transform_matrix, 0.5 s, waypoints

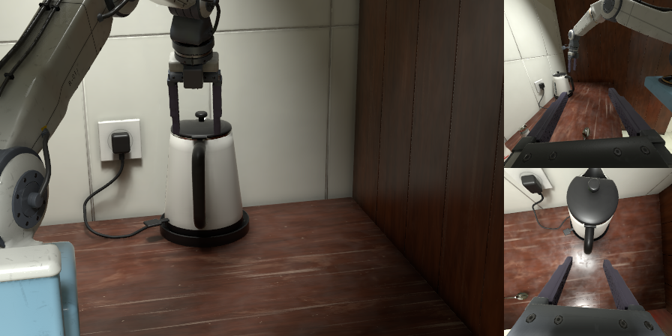R 811 -492 261, 24 -4 -97, -22 -98 -1, 60. L 576 14 327, 19 -98 -7, -98 -19 2, 80. Camera -587 -282 705, 92 -20 -35, -22 -98 -1
right matrix: 0.946 -0.220 0.239 0.811 -0.216 -0.975 -0.044 -0.492 0.243 -0.010 -0.970 0.261; gripper: 0.060
left matrix: 0.031 -0.981 0.193 0.576 -0.065 -0.194 -0.979 0.014 0.997 0.017 -0.069 0.327; gripper: 0.080

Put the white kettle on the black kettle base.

right matrix: 0.947 -0.220 0.234 0.800 -0.217 -0.975 -0.042 -0.490 0.238 -0.011 -0.971 0.282
left matrix: 0.031 -0.981 0.193 0.576 -0.065 -0.195 -0.979 0.014 0.997 0.017 -0.070 0.327
